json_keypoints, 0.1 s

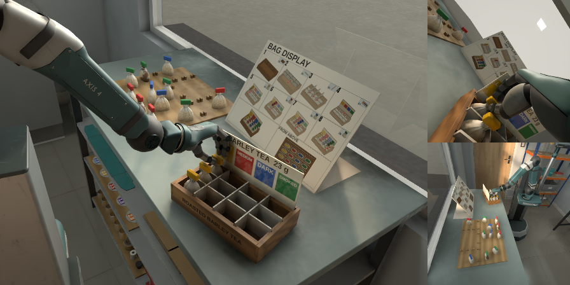R 172 -482 102, -4 -47 -88, 36 -83 42, 15, tips 15 32 124, 21 62 126, 4 62 125. Base. Camera -475 -173 642, 74 -34 -57, -39 -92 5
{"arm": {"points": [176.2, -425.7, 208.5, 165.5, -467.1, 95.0, 178.1, -496.1, 109.7], "thumb": [15.1, 32.0, 124.0], "index": [21.1, 61.6, 125.6], "middle": [4.0, 62.1, 125.2]}, "base": [0.0, 0.0, 0.000]}

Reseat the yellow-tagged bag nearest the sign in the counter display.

{"arm": {"points": [176.1, -425.6, 203.3, 165.4, -467.1, 89.9, 178.1, -496.1, 104.7], "thumb": [15.2, 31.9, 124.0], "index": [21.1, 61.3, 124.9], "middle": [4.0, 62.3, 125.3]}, "base": [0.2, 0.0, 0.000]}
